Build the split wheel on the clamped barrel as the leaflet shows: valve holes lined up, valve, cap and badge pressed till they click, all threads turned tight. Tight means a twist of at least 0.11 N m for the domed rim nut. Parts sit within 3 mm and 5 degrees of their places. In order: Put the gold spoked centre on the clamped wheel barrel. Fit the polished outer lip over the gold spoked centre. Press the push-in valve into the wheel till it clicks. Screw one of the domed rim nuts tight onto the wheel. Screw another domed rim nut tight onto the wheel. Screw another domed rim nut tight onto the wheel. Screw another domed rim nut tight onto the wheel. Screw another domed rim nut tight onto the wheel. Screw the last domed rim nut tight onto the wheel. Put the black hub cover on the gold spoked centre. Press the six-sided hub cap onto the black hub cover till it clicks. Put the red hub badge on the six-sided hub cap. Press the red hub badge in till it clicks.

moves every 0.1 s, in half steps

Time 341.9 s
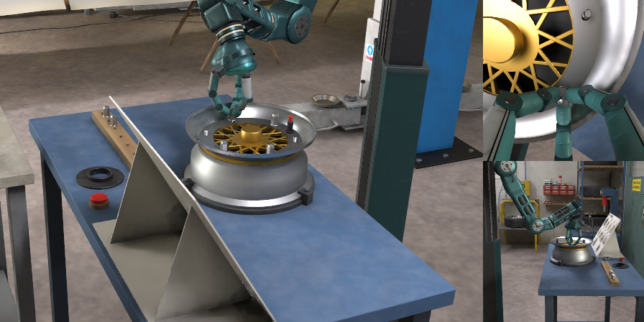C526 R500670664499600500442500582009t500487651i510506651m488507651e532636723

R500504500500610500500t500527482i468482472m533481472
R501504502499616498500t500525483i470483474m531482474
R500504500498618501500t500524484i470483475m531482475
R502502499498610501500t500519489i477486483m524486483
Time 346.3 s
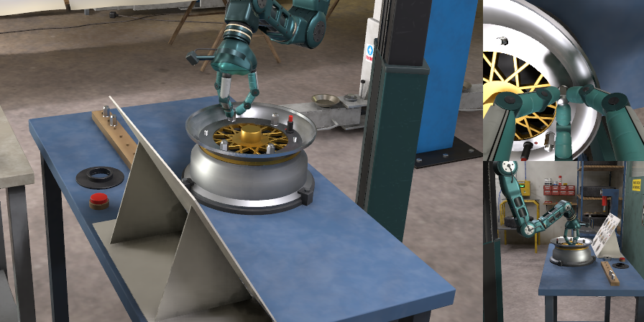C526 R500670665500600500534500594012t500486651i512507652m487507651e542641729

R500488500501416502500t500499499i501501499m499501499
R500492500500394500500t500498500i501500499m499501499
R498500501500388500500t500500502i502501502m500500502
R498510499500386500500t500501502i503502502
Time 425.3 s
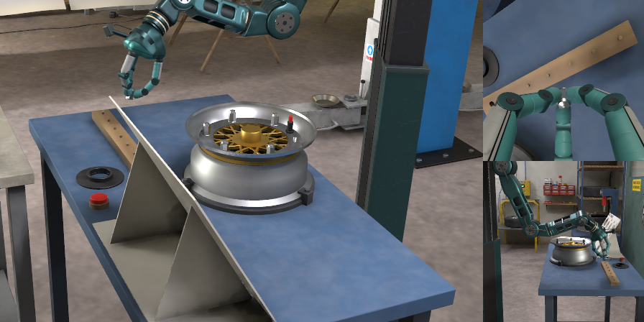C526 R443672694469594486546528584008t500488651i511506651m489507651e527638739

R579464427498446528500
R581466428502444520500
R585470429508444512500
R587472428511444509500
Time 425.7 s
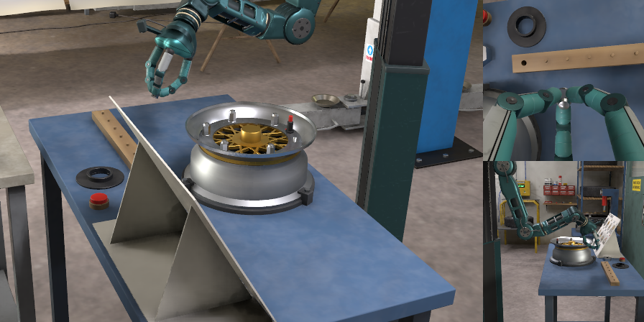C526 R460665679464590475507529596008t500488651i511506651m489507651e536641739

R588474430512442507500
R588478432510442507500
R592480436510442507500
R596484436510442505500
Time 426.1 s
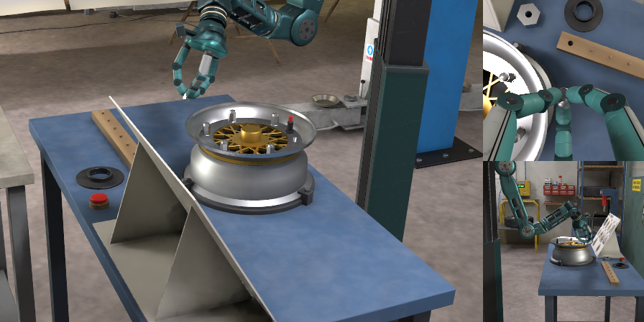C526 R479661665470590469466520592008t500488651i511506651m489507651e538641735

R596486438510444505500
R597490440512444505500
R600494443518444499500
R601498445525446493500
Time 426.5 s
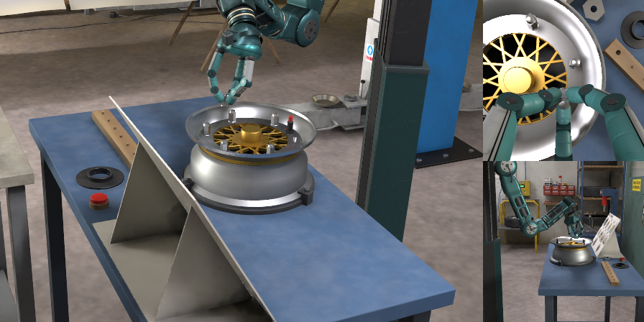C526 R500659653481593469433510573008t500488651i511506651m489507651e538639728

R597500448532448488500
R598504450536450487500
R597510455536452487500
R595514462532456488500
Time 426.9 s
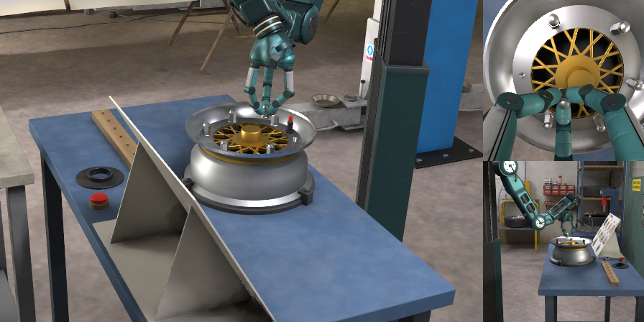C526 R521661644496599490411501546008t500488651i511506651m489506651e536633712

R585518471525462493500
R571520479517468495500
R545528489508478498500
R524530495501488498500
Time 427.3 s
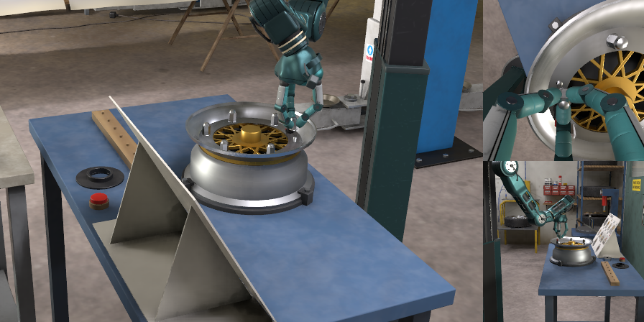C526 R533666640499600500404499528008t500488651i511506651m489506651e540629704

R508520500
hold
R498500501500500500500
hold
hold
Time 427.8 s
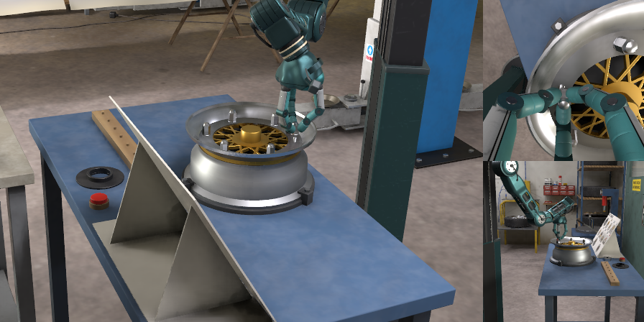C526 R534668640500600500404500527008t500488651i511506651m489506651e540629704

hold
R502502501t500527481i464480467
R502506501
R503510503
R502510501
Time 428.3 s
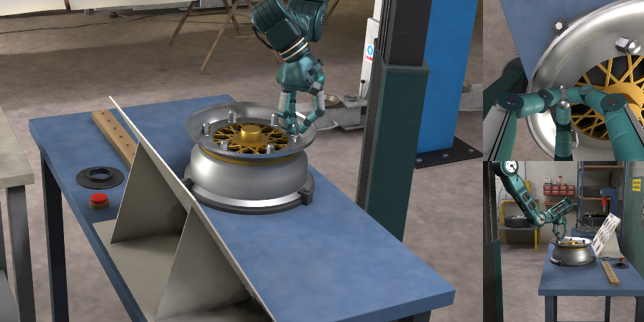C526 R534669641500600500404500527008t500488651i511506651m489506651e540629704

R502510501
R500508500
R500508500
R500508500
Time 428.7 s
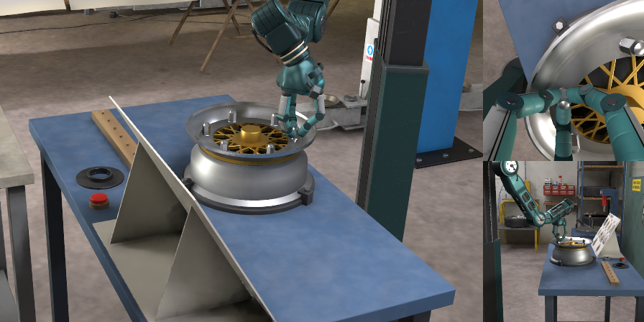C526 R534671641500600500404500527008t500488651i511506651m489506651e541630705

hold
hold
R502500499500508500500
R500502500500548500500
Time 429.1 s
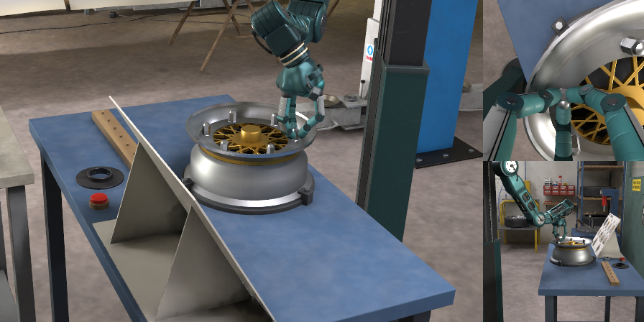C526 R534671641500600500404500528008t500488651i511506651m489506651e541630705

R500502500500594500500
R501502502500620500500
R501502502499624498500
R501502502499624498500
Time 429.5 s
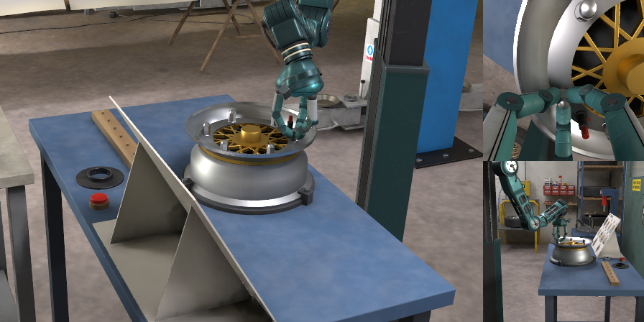C526 R534671641500600501449499586008t500488651i511506651m489506651e546636714

R501500502500616500500t500521487i471484477m528484478
R502488501498576501500t500508496i489494494m511494494
R502478501498522501500t500499500i501500500m500500501
R502476499498456501500m499501500
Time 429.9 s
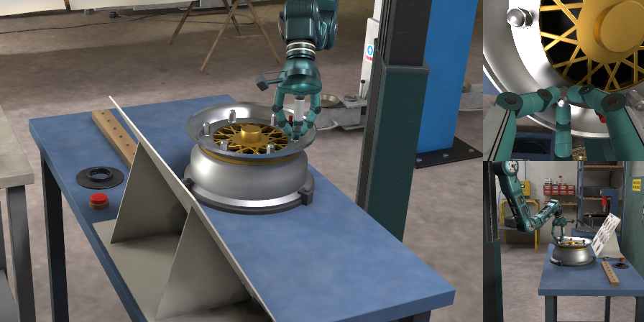C526 R534670641501600500500500600011t500486652i512507652m488507652e550638717

R500478500499408502500t500499499i501500499m499501499
R499492502500384500500t500498500i500500499m498501499
R498500501500378500500t500500502i499499501m501499501
R499512498500376500500t500501500i496498498m504498499
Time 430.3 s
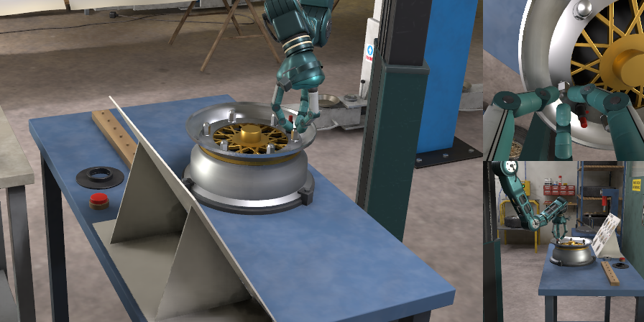C526 R534667641499600500432500573013t500485652i513507652m487508651e544634711

R499522496501392498500t500512494i483490490m516491491
R499518498501474498500t500501500i499499500m501500500
R500512500502564499500t500503499i495497498m506497498
R501512502502614499500
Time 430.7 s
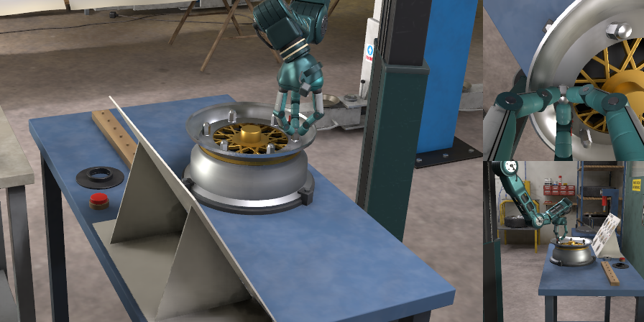C526 R534669641500600500417500555010t500486652i511506651m488507651e542632709

R501512502502626499500t500505498i494496497m507496497
R501512502500628500500t500506498i492496497m508496497
R502510499500620500500t500505498i494497497m506496497
R502502499498576501500t500501499i498499499m502499499
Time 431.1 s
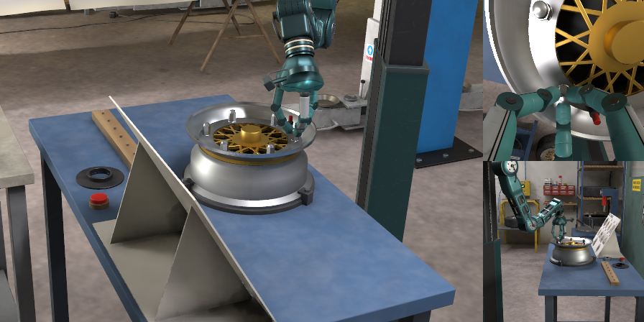C526 R534669641501600500488500599010t500487652i511506651m489507651e549637716

R502494499498522501500t500499500i501500500m499500500
R500492500500458500500t500498500m499501500
R500492500500410500500t500498500i501501500m498501500
R498494501500384500500t500497500i502501500m497502500
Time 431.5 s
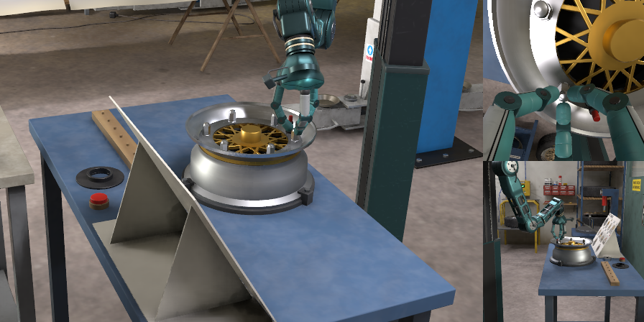C526 R535668641500600501469499595013t500485652i513507652m488507651e547637715

R498498499498378501500t500501501i499499501m501500501
R498510499500376500500t500503499i496498498m504498498
R499522498499392498500t500514494i483490490m517490491
R501518498499474498500t500502501i500500501m501499501
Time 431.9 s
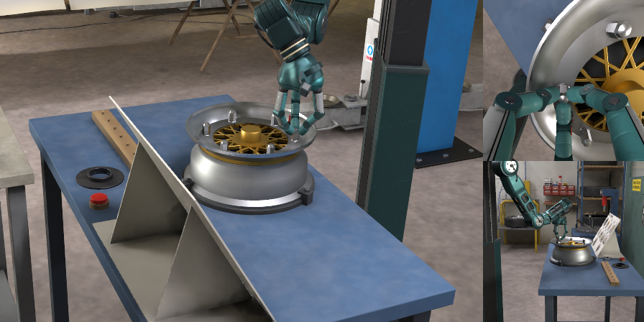C526 R534669641500600500408500540009t500487651i511506651m489506651e541631707

R502512499500566500500t500503499i495497498m504497498
R500512500502616499500m505497498
R500508500500626500500t500505497i492495496m507496496
R500506500500626500500t500506497i491495496m508495496
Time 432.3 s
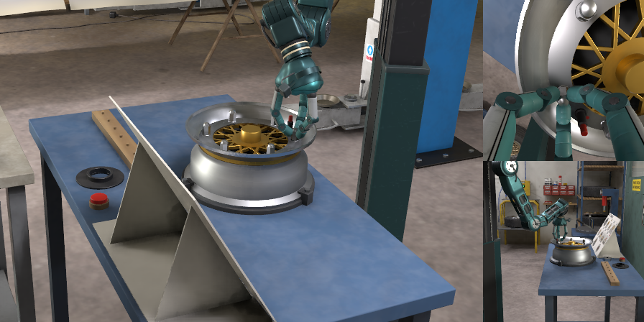C526 R534670641500600501448499585011t500486652i512507652m488507652e545636714

R502502499498618501500t500505498i493496497m506496497
R502494499498578501500t500501499i498499499m502499499
R502486499499524502500t500499500i501500500m499500500
R500484500499458502500t500499500m499501500
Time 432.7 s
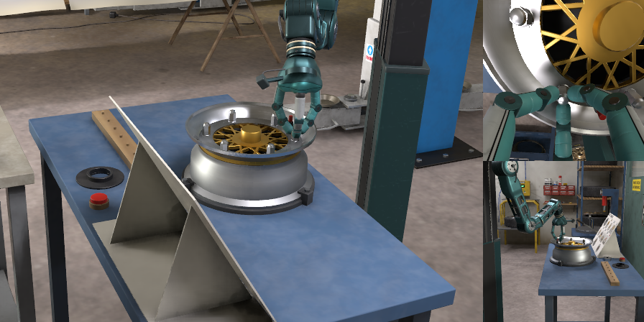C526 R534669641501600501499499600013t500485652i513508652m488507652e549638717

R500486500498410501500t500498500i501501499m498501500
R498494501500384500500t500497500i502501499m497502500
R498500499500378500500t500502501i498499501m501499501
R497512497499376498500t500504499i495497499m504498499
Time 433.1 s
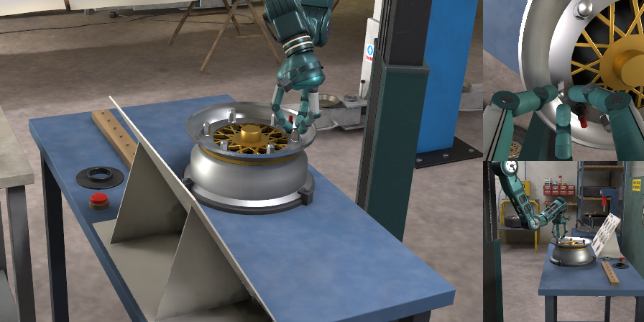C526 R534668641499600501432499573016t500483652i514508652m486508652e544634711

R499522496499392498500t500514493i483490490m517490490
R499518498499474498500t500500501i501500500m501499500
R501512502500566500500t500504498i494497497m506496497
R501510502502616499500t500505498i493496497m508495496
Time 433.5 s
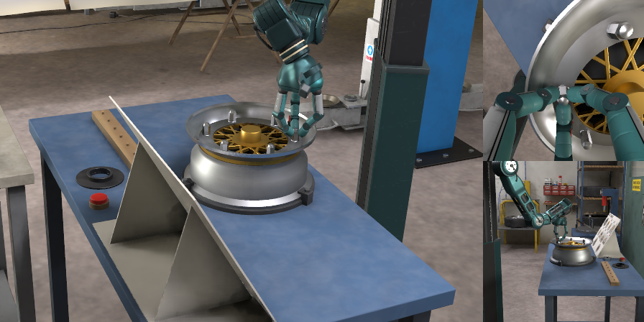C526 R534670641500600500417500556012t500485652i512507652m488507652e542633709

R502506499500624500500t500508497i491495496
R502504499500626500500t500508496i490494495m509495495
R502504499498620501500t500509496i489494495m510494495
R502504499498578501500t500510495i488493493m511494494
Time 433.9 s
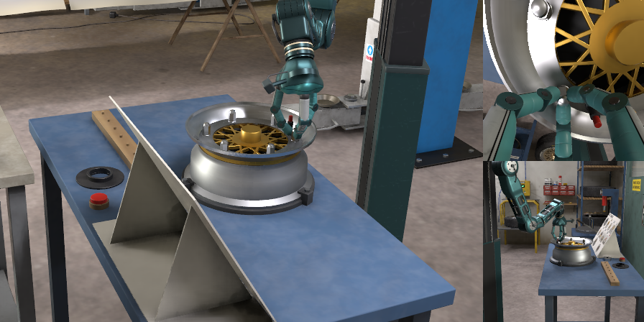C526 R534670641501600501488499599010t500486652i512507651m489507651e549637717

R502502499498532501500i487492493m512493493
R499502498498508501500t500511495i486492492m513493493
Rt500512494i485491491m514492492
Rt500509496i488493494m511494494
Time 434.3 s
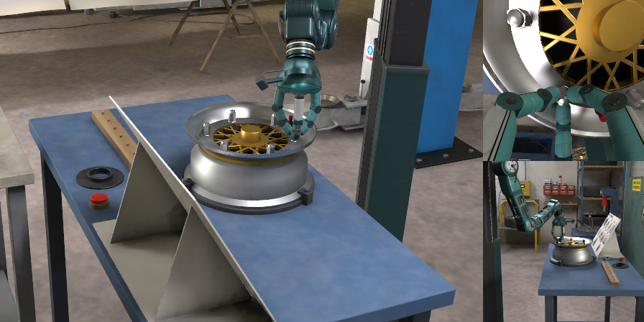C526 R534670641501600500502500600010t500487652i511507651m489507651e550638717

R502494499t500503498i496498498m504498498
R502484499501492502500t500499500i501500500m499500500
R502482499500452500500t500499500i501501500m499501500
R500486500500408500500t500498500i501501500m498501500
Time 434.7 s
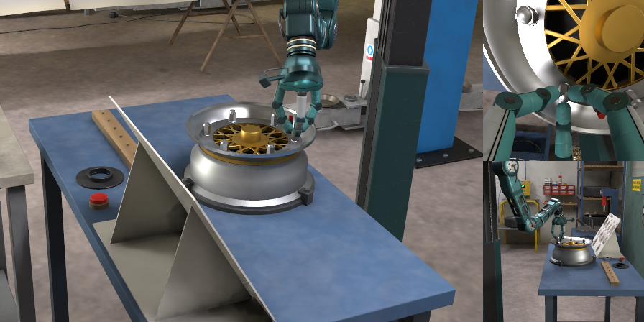C526 R535668641500600501488499599012t500485652i513507652m488507651e549637716

R498496501500384500500t500497500i502501500m497502500
R498500499498376499500t500502500i499499500m500500501
R498512499499376498500t500504499i496498498m503498499
R499522498499392498500t500514493i483490490m516491491
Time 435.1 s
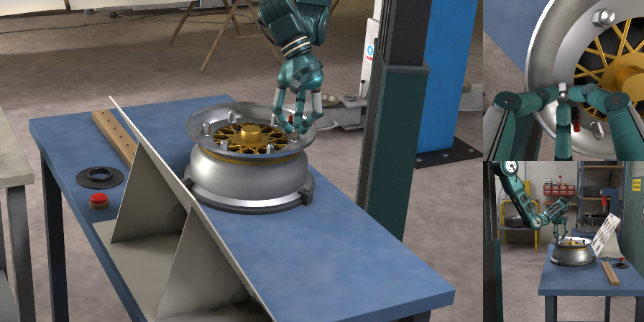C526 R534669641500600500417500556013t500486652i513507652m487507652e542633709

R499516498499476498500t500499501i501501501m502499501
R500510500500564500500t500504499i495497498m505497498
R500510500502614499500i494497498m507496497
R500506500500626500500t500508497i491495496m509495495
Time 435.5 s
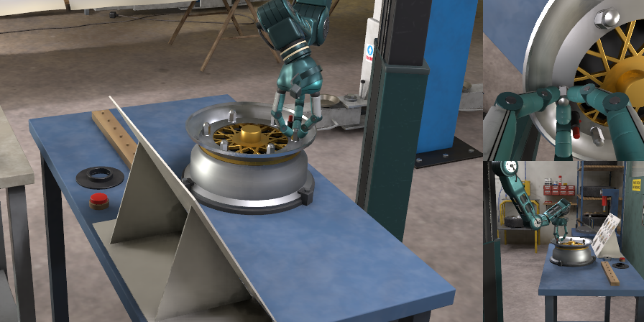C526 R534670641500600501430500572011t500486652i512507651m488507652e544634711

R500506500500628500500t500508496i490494495m509495495
R502502499499618502500t500506497i493496496m507496496
R502494499498576501500t500502499i498499499m502499499
R500486500498524501500t500499500i501500500m499500500
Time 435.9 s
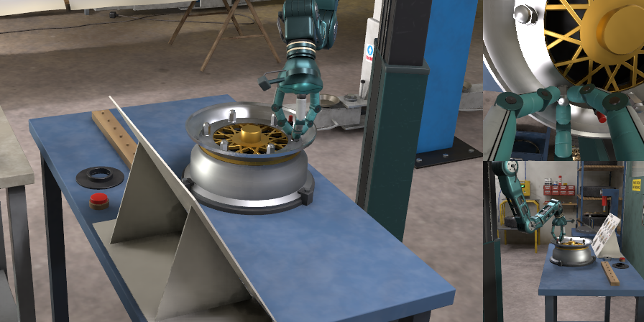C526 R534670641501600501498499600011t500486652i512507652m488507652e549638717

R500484500498460501500t500499500i501501500m499501500
R500486500498410501500t500498500i501501500m498501500
R498494501500384500500t500497500i502501500m497502500
R498498499500378500500t500502501i499499501m501499501
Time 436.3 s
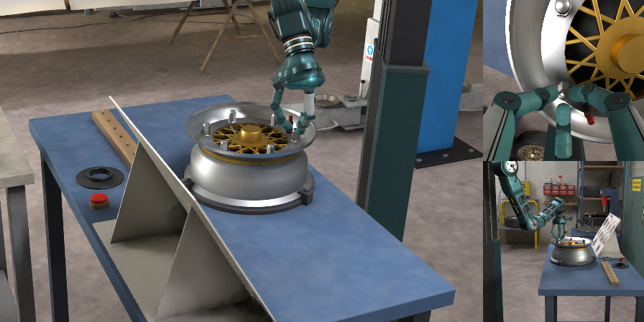C526 R535668641500600501450499587016t500484652i514508652m486508652e546636713

R498512499500376500500t500504499i496498499m504498499
R499522498499392498500t500514493i483490490m517490490
R499518498499474498500t500501500i499499500m501499500
R500512500500564500500t500505498i494497497m506496497
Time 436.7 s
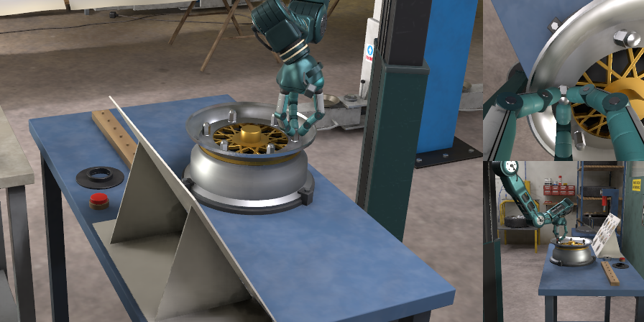C526 R534670641500600500408500540010t500487651i511507651m488507651e541631707

R500510500500614500500t500506498i493496497m508495496
R500506500500626500500t500508496i491495495m509495495
R500506500500628500500t500508496i490494495m510494495
R502502499500620500500t500507497i492496496m508495496
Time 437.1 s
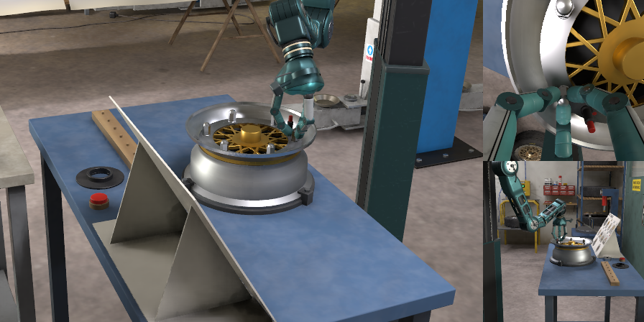C526 R534670641500600501468499595010t500487652i512507651m488507651e547637715

R502494499498578501500t500502499i498499499m503498499
R500486500498524501500t500499500i501500500m499500500
R500484500498458501500t500499500i501501500m499501500
R500486500499410502500t500498500i501501500m498501500
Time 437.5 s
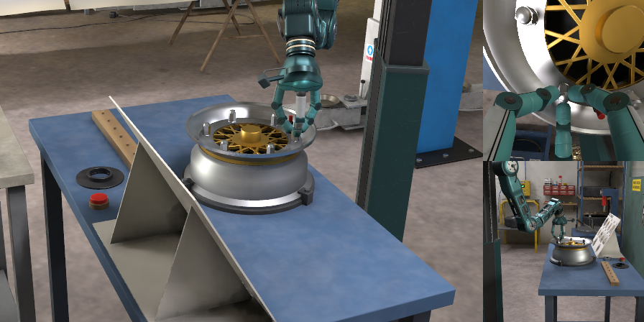C526 R534668641501600501488500599013t500486652i513507652m488507652e549637716

R500494500498384501500t500496500i502501500m497502500
R498500499500378500500t500502501i499499501m501499501
R498512499500376500500t500504498i496498498m504498498
R499522498499392498500t500515493i483490490m517490490
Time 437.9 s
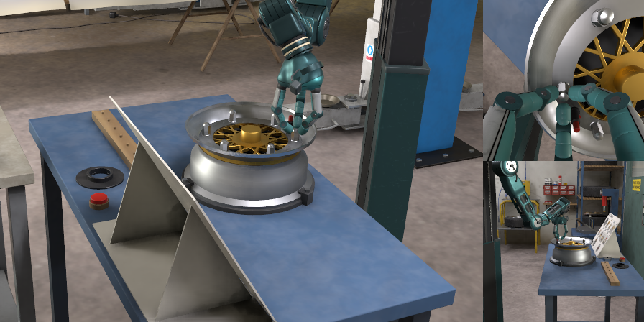C526 R534669641499600500417499556013t500486652i513507652m487507652e543633709

R499518498499474498500t500501500i499500500m501500500
R500510500500564500500t500504499i495497498m506497498
R500510500502616499500t500505499i494496498m507496497
R500508500502626499500t500507497i491495496m509495496
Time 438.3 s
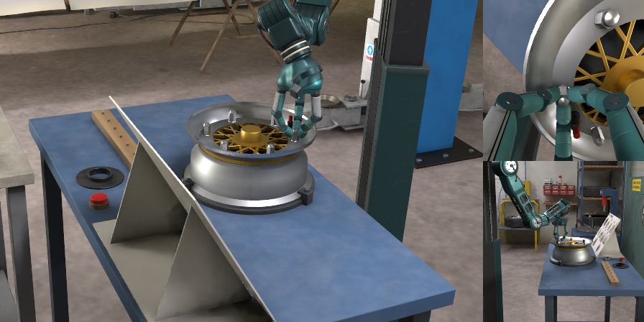C526 R534670641500600500431500572011t500487652i512507652m488507651e544634711

R500506500500626500500t500508496i490495495m509495495
R500504500498620501500t500506497i493496496m508496496
R500496500498578501500t500502499i498499499m502499499
R502488499t500499500i501500500m499500500
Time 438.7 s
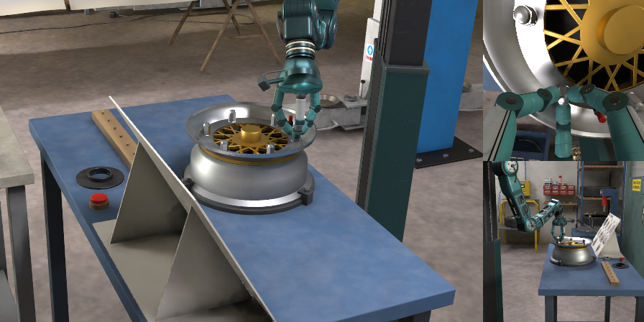C526 R534670641501600501499499600011t500486652i512507652m488507651e549638717

R500486500499506502500t500499500i501501500m499501500
R500490500t500498500i501501500m498501500
Rt500497500i502501500m497502500
Rt500496500i503502500
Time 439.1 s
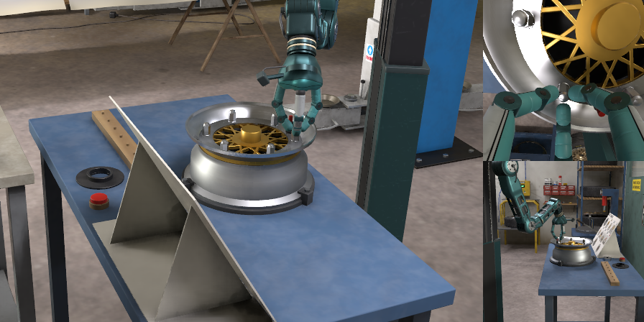C526 R534668641500600500501500600016t500484652i514508652m486508652e550638717

R500500500500492500500t500497500m497502500
R500498500500452500500i502501501m498501501
R498496499500408500500t500499500
R498496499500384500500
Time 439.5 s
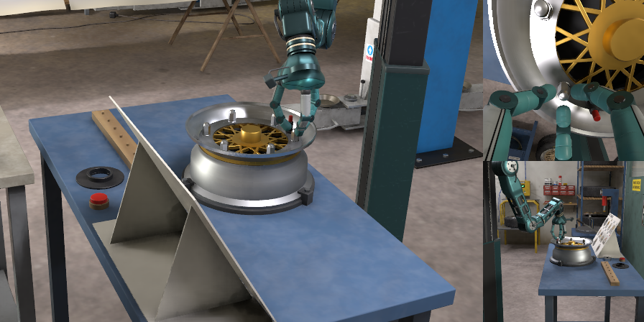C526 R535668641500600501469499595022t500481652i517510652m483510652e547637715

R498500499499378498500t500502500i498499500m502499500
R500512500499376498500t500504500i495497500m504498500
R499520498499392498500t500504500m504498500
R499516498500476500500t500504500i496498500m504498500
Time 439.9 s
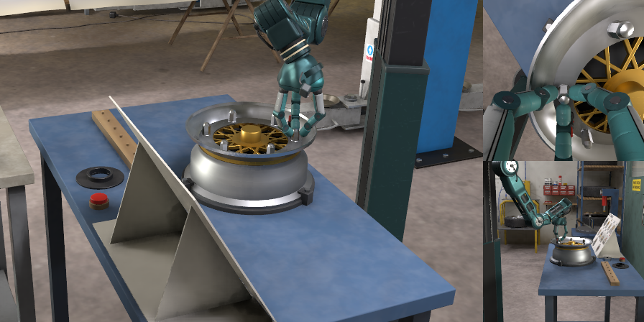C526 R534670641500600500408500540015t500484652i514508653m486508653e541631707

R500506500502564499500t500507497i490494495m509495495
R501502504500614500500t500515492i481489487m520488487
R501500502500624500500t500518489i477486482m524486482
R502498501498624501500i477487483m523487484
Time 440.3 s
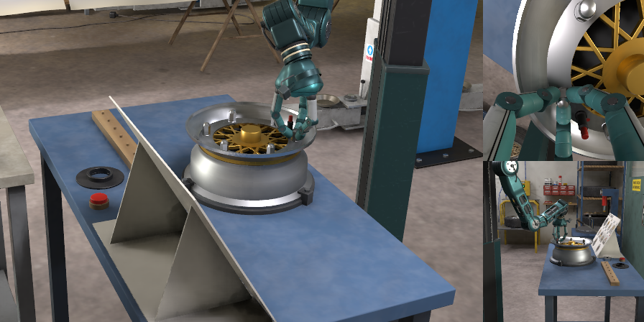C526 R534671641500600501449499586009t500487651i511506651m488507651e546636714

R502496501498616501500t500514492i482490488m518490488
R502486501498574501500t500504498i494496497m506496497
R502478499498522501500t500499500i501500500m499500500
R502476499499456502500t500499500i501501500m499501500
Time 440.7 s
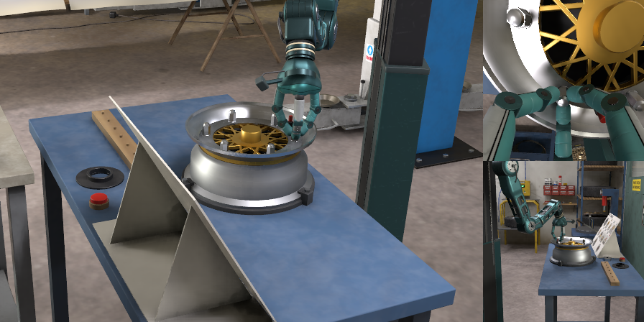C526 R534670641501600500500500600012t500486651i512507652m488507652e549638717

R501482502499408502500t500498500i501500499m498501500
R501496502500384500500t500497500i502501499m497501500
R498502499499378498500t500501501i499499501m501499501
R497514497502376499500t500502500i496498499m504498499
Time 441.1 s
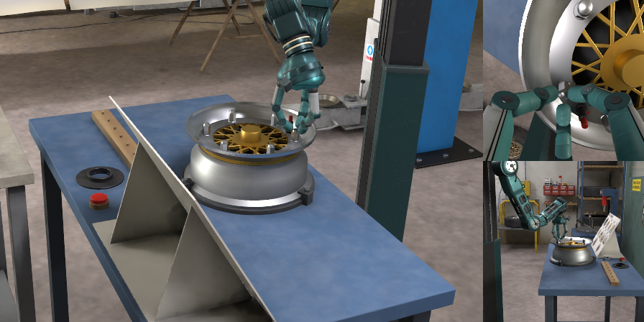C526 R534668641500600500432500574015t500484652i513508652m486508652e544634712

R499522498502392499500t500512494i483490490m517490490
R500518500499474498500t500502500i501500500m499500500
R501510502499564498500t500504499i494497498m507496497
R501510502502614499500t500505498i493496497m509495496
